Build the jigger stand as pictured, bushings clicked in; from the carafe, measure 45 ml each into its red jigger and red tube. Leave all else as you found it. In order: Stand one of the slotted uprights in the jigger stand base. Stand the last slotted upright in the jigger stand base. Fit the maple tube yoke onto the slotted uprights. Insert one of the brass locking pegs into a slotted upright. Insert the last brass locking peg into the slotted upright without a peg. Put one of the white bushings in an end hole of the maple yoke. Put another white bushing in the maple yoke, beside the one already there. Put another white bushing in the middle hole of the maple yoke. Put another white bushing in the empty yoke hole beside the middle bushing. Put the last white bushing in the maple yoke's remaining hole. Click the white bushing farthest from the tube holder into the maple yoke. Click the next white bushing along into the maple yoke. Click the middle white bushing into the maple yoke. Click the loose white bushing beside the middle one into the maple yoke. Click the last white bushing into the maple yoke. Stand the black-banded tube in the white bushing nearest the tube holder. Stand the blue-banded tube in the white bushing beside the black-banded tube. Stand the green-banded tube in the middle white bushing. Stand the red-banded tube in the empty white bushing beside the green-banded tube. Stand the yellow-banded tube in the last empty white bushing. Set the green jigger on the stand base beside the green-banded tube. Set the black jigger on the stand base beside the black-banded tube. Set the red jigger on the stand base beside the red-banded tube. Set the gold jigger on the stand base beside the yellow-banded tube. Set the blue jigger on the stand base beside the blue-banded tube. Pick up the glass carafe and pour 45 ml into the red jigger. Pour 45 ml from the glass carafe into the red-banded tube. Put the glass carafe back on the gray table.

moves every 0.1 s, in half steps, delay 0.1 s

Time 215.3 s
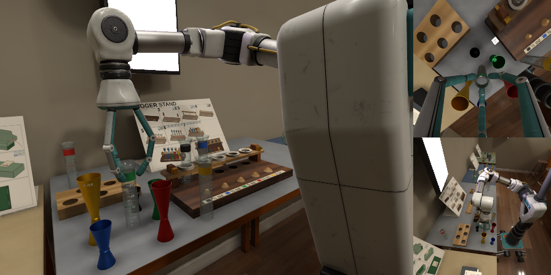C512 R453544364500600500581500441031t500479700i519511699m481511699e521467420

Rt500513496i484491495m516491495
Rt500520494i477486491m523487491
Rt500517495
Rm521487492
R498492496i478487492
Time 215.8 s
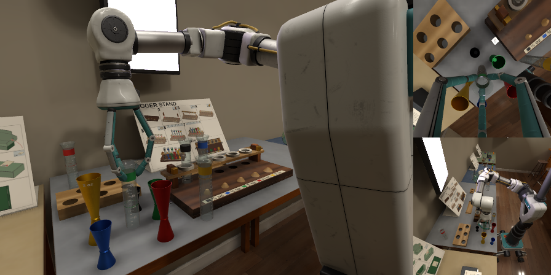C512 R453544364500600500581500441026t500482698i517510699m483510698e521467420

R498484496
R498466496
R501444497
R501424497
R504408498
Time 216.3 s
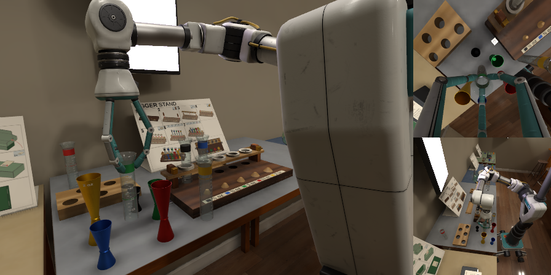C512 R453535364500600500581500441025t500482699i517510699m483510699e522463419

R508400507
R519400522
R536406543
R551414562
R564418580
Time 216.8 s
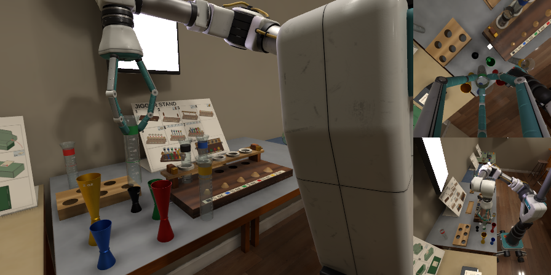C512 R458515370500600500581500441025t500482699i517510699m483510699e530455421

R574422591
R579424597e598484540
R580428599i478488491e607472529
R582434598e610470523
R583446600e616470516
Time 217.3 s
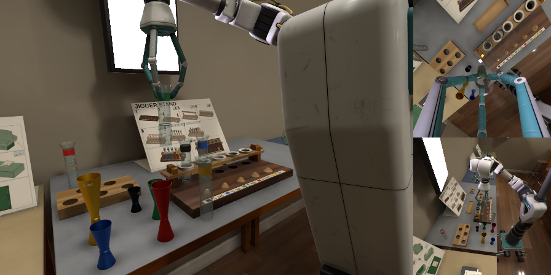C512 R475499392500600500581500441025t500482699i516510699m483510699e553450429

R584460604e614486517
R587476609e613496515
R590488610e611506514
R591494612e606516514
R584506604e594532517
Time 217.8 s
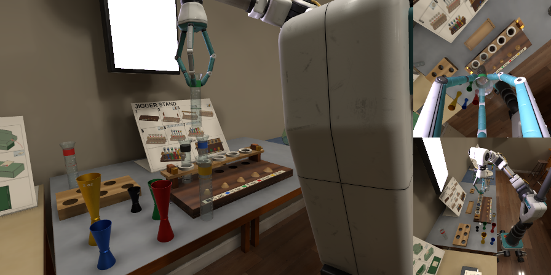C512 R494494417500600500581500441025t500482699i516510699m483510699e578449432

R575522593e581540517
R558550572
R541580549
R523598525
R509604509
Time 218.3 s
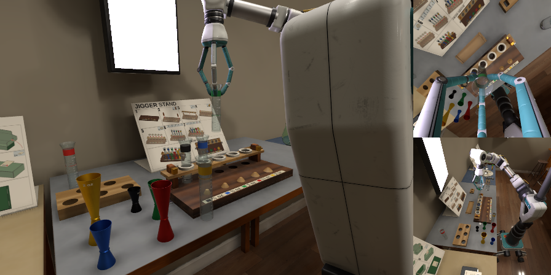C512 R507506432500600500581500441025t500482699i516510699m483510699e592459436

R503592501
R501570497
R500544496e513518505
R498522496
hold
